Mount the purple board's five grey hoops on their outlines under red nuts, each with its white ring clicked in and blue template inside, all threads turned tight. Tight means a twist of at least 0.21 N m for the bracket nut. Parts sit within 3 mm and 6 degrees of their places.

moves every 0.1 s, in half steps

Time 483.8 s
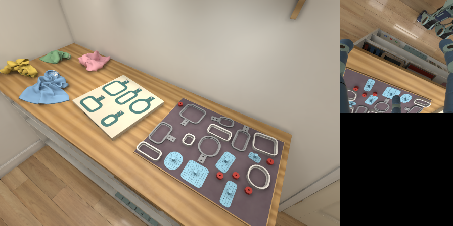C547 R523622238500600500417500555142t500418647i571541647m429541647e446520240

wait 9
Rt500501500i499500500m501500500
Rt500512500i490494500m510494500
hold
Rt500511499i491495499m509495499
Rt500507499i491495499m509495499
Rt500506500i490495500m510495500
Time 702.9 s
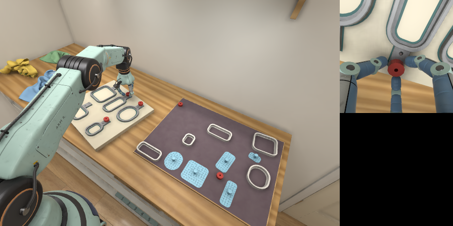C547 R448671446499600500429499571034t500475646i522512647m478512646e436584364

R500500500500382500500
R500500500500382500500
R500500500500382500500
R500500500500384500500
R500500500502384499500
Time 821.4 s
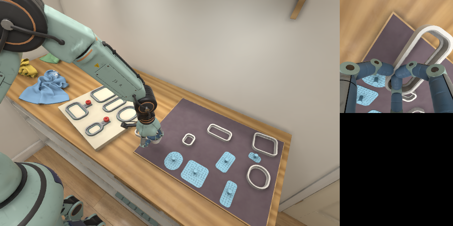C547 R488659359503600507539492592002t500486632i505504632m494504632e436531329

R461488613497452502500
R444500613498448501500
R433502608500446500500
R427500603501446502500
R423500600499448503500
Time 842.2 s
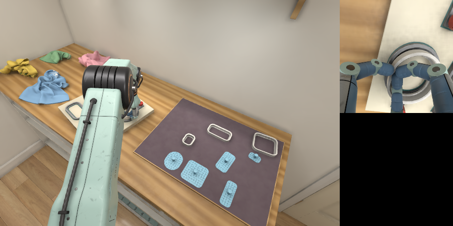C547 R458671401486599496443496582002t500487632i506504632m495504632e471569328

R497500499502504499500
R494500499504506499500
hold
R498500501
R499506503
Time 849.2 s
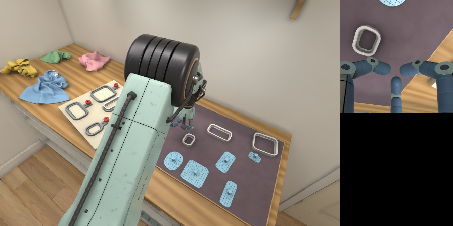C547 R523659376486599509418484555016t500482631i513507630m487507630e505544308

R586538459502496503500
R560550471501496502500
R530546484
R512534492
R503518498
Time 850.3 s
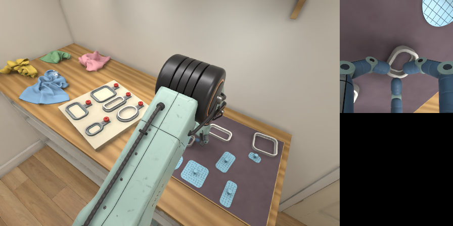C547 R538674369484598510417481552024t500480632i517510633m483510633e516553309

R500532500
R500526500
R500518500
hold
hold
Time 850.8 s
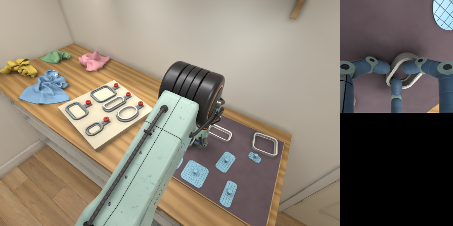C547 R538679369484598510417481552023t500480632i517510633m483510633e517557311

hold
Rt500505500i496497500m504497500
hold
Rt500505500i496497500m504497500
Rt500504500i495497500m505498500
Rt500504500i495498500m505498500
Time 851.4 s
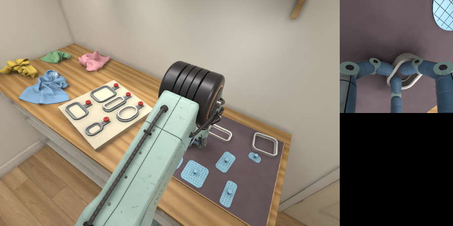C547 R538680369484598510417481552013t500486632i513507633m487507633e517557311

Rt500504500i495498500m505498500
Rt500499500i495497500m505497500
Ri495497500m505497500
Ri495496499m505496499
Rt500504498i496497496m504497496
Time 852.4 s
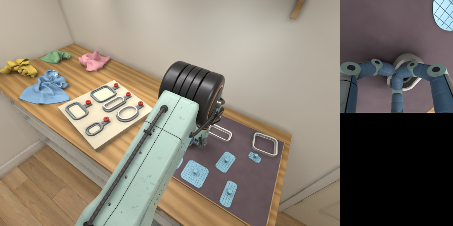C547 R538679369484598510417481552002t500487633i505505632m495505632e517557311

Rt500519486
hold
R500498500
R500484500
R500464500
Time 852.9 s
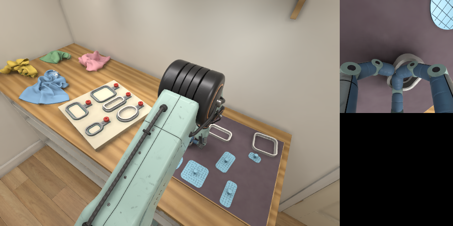C547 R538677369484598510416481552002t500488633i505505632m495505632e516556310

R496436501
R482414502
R443418505500502500500
R404438507497504499500
R381464510497506499500
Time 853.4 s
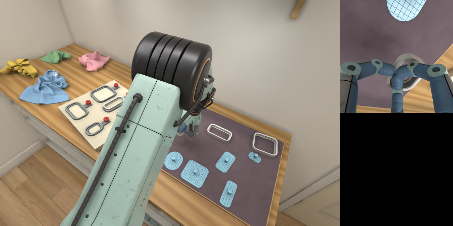C547 R522658370485598510418482554002t500488633i505505632m495505632e507541305

R374486510499506498500
R373496509497506499500
R370498508497506499500
R371500510499504498500
R370500511499504498500
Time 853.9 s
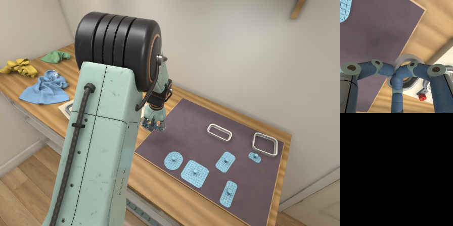C547 R487657373488599509420485558002t500488633i505505632m495505632e488535306

R371500510498506501500
R371500510498506501500
R371500510499506498500
R371500510499506498500
R371500510498506501500
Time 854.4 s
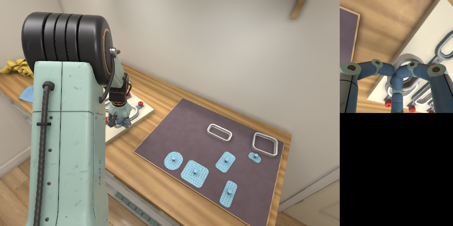C547 R451657376490599508424487563002t500488633i505505632m495505632e470536309

R371502510500506500500
R373510509500504500500
R381522506499504498500
R412544506500504500500
R449560503
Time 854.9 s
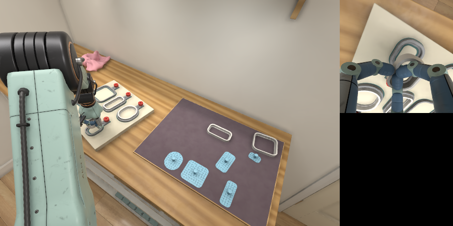C547 R422665378492599507426489567002t500488633i505505632m495505632e452545313

R478554500
R496538501
R500518500
hold
hold
hold
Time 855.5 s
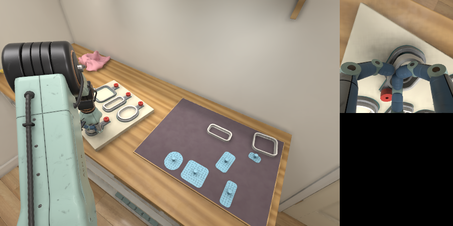C547 R420671378491599508426488567002t500488633i505505632m495505632e449550316

R499500503499500498500
R498500504498502497500
hold
R500502500499500498500
R500508500
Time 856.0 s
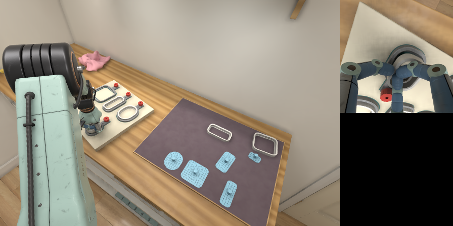C547 R420672379493600507427490567002t500488633i505505632m495505632e449551316

R500514500
R500514500
R500510500
R500506500
hold
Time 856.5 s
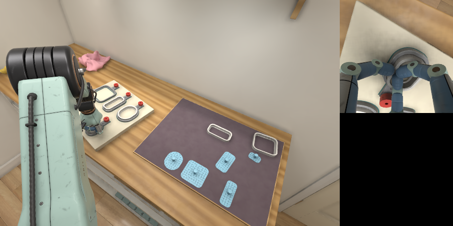C547 R420675379493600506427490567002t500488633i505505632m495505632e448553317

hold
Rt500514489i483489484m516489484
Rt500505496i494496495m506496495
Rt500499500i501500500m499500500
Rt500497500i503502500m497502500
Rt500495500i504503500m496503500
Rt500493500i507504500m493504500
Rt500496499i506502500m493502500
Rt500500499
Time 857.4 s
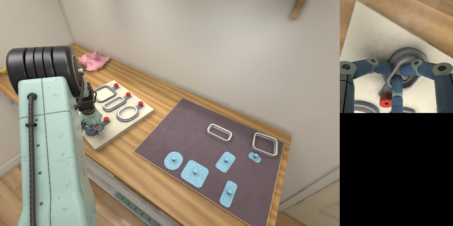C547 R420675379493600506427490567016t500481633i512508632m488509632e448553317

R500498500t500502500i503500500
R500488500
R498478501
R491476508495500496500
R482482517493500493500t500494499i505503500m495503500
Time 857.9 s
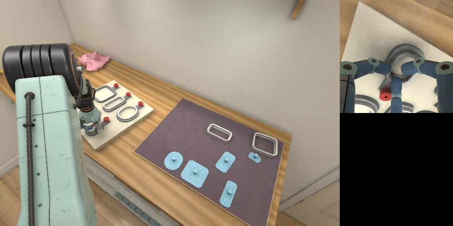C547 R419671379494600505427492567018t500482633i515508632m485509632e448552316

R477500520493500490500t500489500i510506500m490506500
R480512516493498490500
R488510511
hold
R500500500
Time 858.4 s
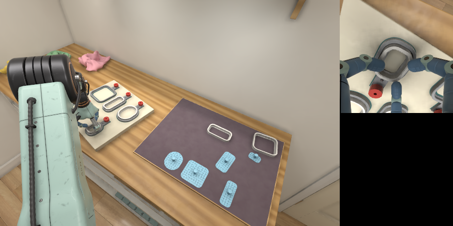C547 R415671383500600501426500567040t500472633i524514632m476514632e444559319

hold
hold
hold
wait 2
R500506500
R500514500
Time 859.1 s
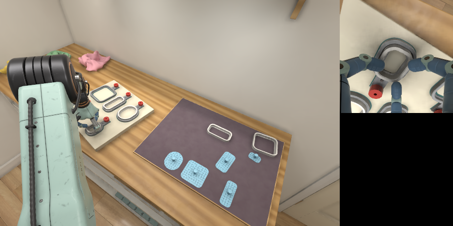C547 R415672383500600501426499567041t500471633i525514632m475514632e444559319

R500518500
R500518500
R500522500m500500501
R500528500
R500528500i500499502
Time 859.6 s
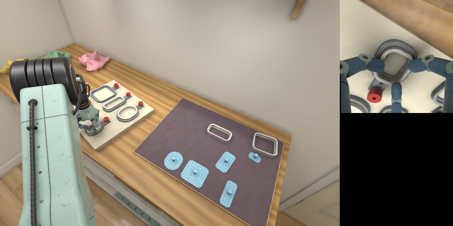C547 R415674383500600501426499567041t500471631i525515631m475515631e444560319

Rt500501501i500500501m500499501
Rt500506499i494496498m506496498
Rt500511497i487492494m513492494
R498502504t500515495i482489490m518489490
R498498504500500500500m515491492
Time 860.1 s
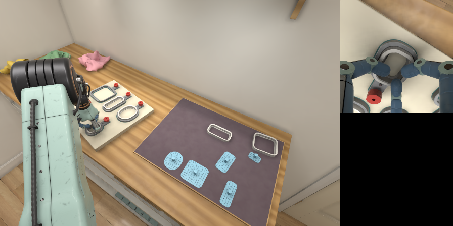C547 R415674383500600501426499567013t500483627i512506624m489507624e444561319

Ri491495496m508495496
Rt500501501i497499501m502499501
hold
Ri500500502
hold
Rt500499500i501500501m500501500
Rt500493504i508504505m493504504
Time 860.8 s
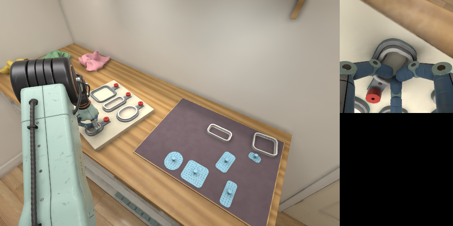C547 R415674383500600501426499567005t500486627i507504624m492504624e444561319

Rt500486506i516509508m485509507
Rt500484506i518511508m482510508
hold
Rt500492503i509505503m492505503
R502502496t500493503i506504502m495503502
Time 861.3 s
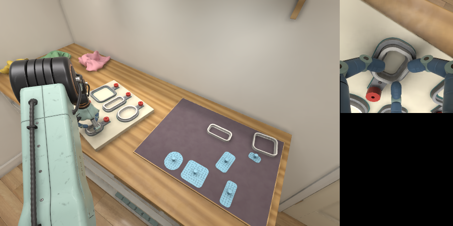C547 R415673384500600501426499567040t500472632i524514632m476514632e444560319

R504496495t500493503i505503502m495503502
R504476495t500506501i493496501m503498501
R506438498499502498500t500511499i490494500m510494500
R529418497499506498500m509495499
R574434491502514499500
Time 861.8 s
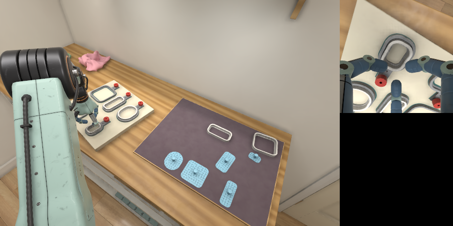C547 R418662383500600501427500569030t500477633i519511633m480512633e447552316

R609458489501520497500t500501499i496498498m504498498
R625480488501522497500t500508495i487492492m513493492
R629494487502522496500t500501499i496498498m504498498
R628498486502522496500t500507496i490494494m510494494
R628500486502522496500t500497503i507504504m494503504
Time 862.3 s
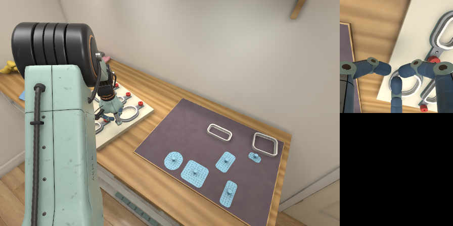C547 R451656379503600503443499582013t500482630i511506629m489507629e464540311

R628500486502522496500
R629500487502522496500
R628500486501522494500
R628500486504524495500
R628500486504524495500
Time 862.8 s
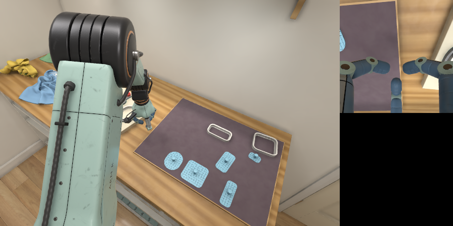C547 R486656375506600505462498592023t500480633i517510632m483510632e480536308

R629500487502522496500
R628500486502522496500
R628500486505522497500
R628500486505524497500
R626500487504522495500
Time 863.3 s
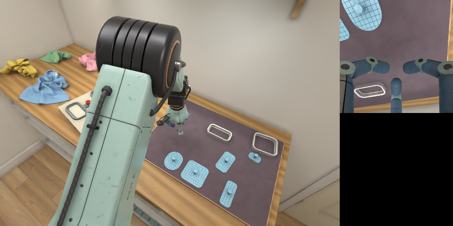C547 R522656370510599506483495598024t500480633i517510632m483510632e497537305

R626500487504522495500
R628500486505522497500
R631500486505522497500
R628502486505522497500
R626502487505524497500
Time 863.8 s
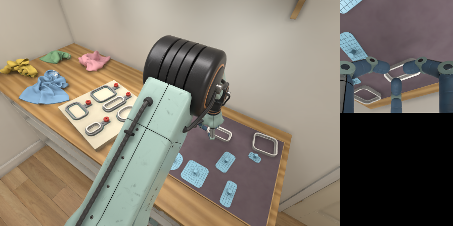C547 R558656366513599508503491600024t500480633i517510632m483510632e513543303

R626502487505522497500
R628500486507522496500
R626500487507522496500
R626502487506522498500
R628508486506522498500
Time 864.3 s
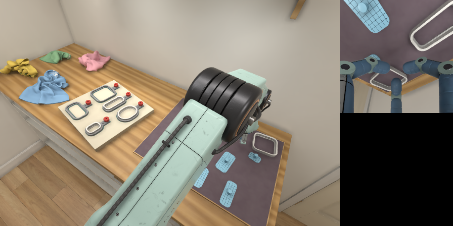C547 R593656362517598510524486596024t500480633i517510632m483510632e530556300

R628516486507522496500
R612532487507520496500
R581550491505514497500
R551556497503508498500
R524548500503504498500
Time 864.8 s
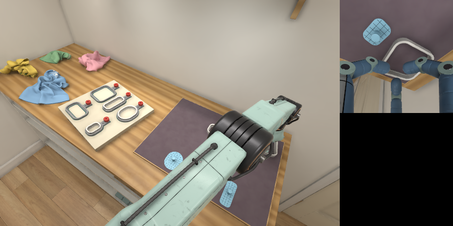C547 R619666359520597511539482590024t500480633i517510632m483510632e543580299

R506530501
R500514500
hold
hold
hold
hold
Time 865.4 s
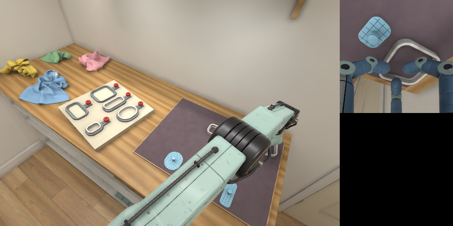C547 R620670359521597512539481590024t500480633i517510632m483510632e544583299

hold
R498498501
hold
hold
hold
R502514496
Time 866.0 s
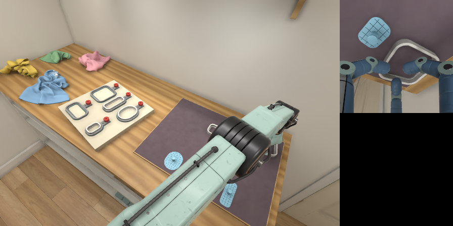C547 R620670359521597512539481590024t500480633i517510632m483510632e544583299

R503528493
R501536494500502500500
R501534497
R500528500
R500518500
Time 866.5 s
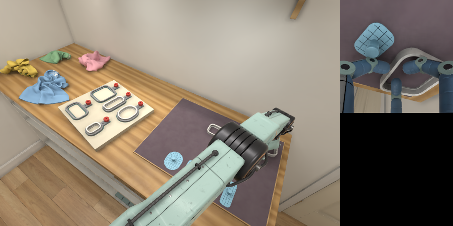C547 R621678358521597512540481590024t500480633i517510632m483510632e545588299

R500510500
hold
hold
Rt500506499i496498500m504498500
hold
Rt500506500m504498500
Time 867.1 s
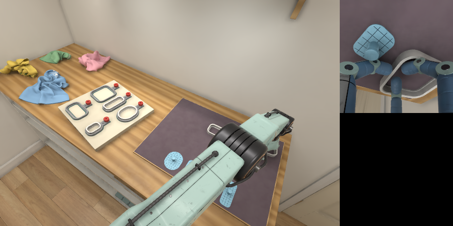C547 R621679358521597512540481590016t500485632i514509632m486508632e545589299

Rt500504500i496497500m504498500
Rt500503500i496497500m504498500
Rt500498500i496497500m504498500
Ri496497500m504497500
Ri495497500m504497500
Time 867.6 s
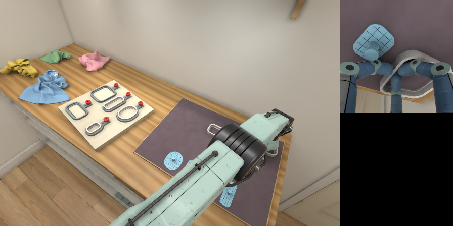C547 R621679358521597512540481590008t500485633i510505633m491505633e545589299

Ri495497500m504497500
Ri495497500m504498500
Rt500503498i496497496m504498497
Rt500511494i487493488m512493489
Rt500517489i480489479m519489480
Rt500518487i479488477m521488478
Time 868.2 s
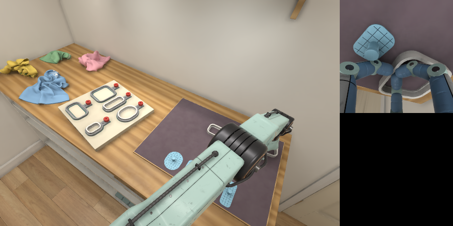C547 R621679358521597512540481590002t500486632i505504632m494504632e545589299

Rt500518487i479487477m521487478
hold
hold
R500482500
R500462500
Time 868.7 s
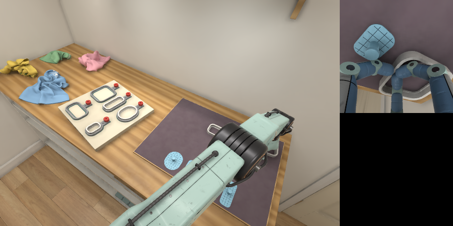C547 R621678358521597512540481590002t500487632i505504632m494505632e545588299

R500438500
R500424500
R500432500
R500456500
R501478502
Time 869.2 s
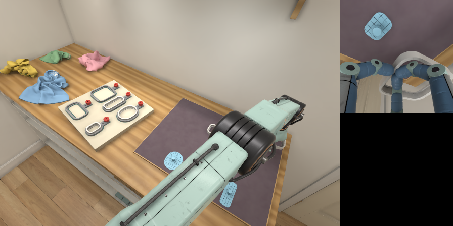C547 R621661358521597512540481590002t500487632i505504632m494505632e543577298

hold
hold
hold
B500501500
B500504500
B500508500
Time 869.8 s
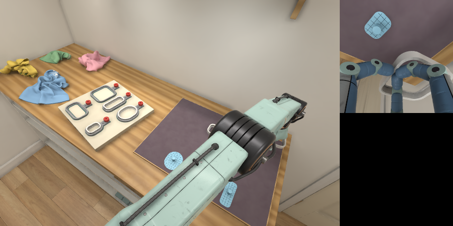C547 R620661358520597512540481590002t500487632i505504632m494505632e543577298

R498498501 B500512500
B500516500
B500520500
B500523500
B500526500
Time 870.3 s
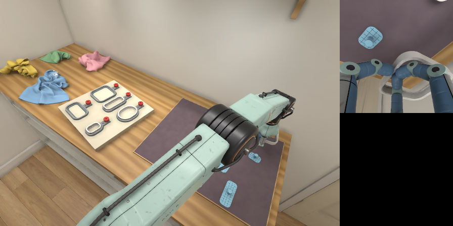C547 R612660363521597512540481590002t500487632i505504632m494505632e535577303

B500530500
B500532500
B500534500
B500535501
B500537501
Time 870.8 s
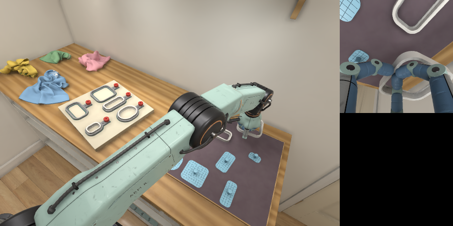C547 R597660373521597512540481590002t500487632i505504632m494505632e520577313

B500537500
B500538500
B500537500
B500537500
B500536500
